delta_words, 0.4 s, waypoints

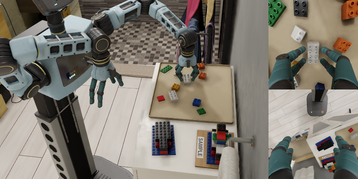R -166 777 919, 0 100 0, 55 0 83, 112, tips 19 -66 131, 19 66 131, -19 66 131, -19 -66 131. L 178 1028 1293, 0 100 0, 100 0 -3, 38, tips 18 27 131, 19 -27 131, -19 -28 131, -19 27 131. Base. Camera 1062, -5 64 76, 100 8 0

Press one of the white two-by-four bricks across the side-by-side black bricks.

R right 0 tipaway 0 L down 10 tipleft 1 close 13t500493500i500507500m500506500r500493500 B500500500
